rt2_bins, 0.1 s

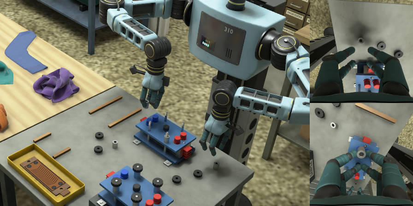R 398 -50 154, 1 0 -100, -94 -35 -1, 13, tips 19 -15 130, 19 15 131, -19 6 127, -19 -7 127. L 346 198 87, 0 0 -100, 100 4 0, 28, tips 19 22 131, 19 -22 131, -19 -22 131, -19 21 131. Base. Camera 1441 819 1125, -63 -52 -58, -68 73 9

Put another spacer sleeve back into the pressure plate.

0 118 137 125 128 128 128 255 128 128 128 128 128 128 128 128 128 128 128 128 128 128 124 127 128 127 192 128 128 128 128 128 128 128 128 128 128 128 128 128 128 128
